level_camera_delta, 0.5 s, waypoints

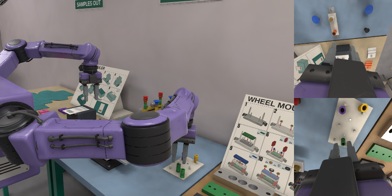R 129 418 723, 0 100 0, 98 1 -21, 25. L -254 305 1058, 0 100 0, -87 0 -50, 38. Base. Camera 477, 1 27 96, 100 -4 0

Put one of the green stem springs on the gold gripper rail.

R500528500500499499500 L500500500 B500500500
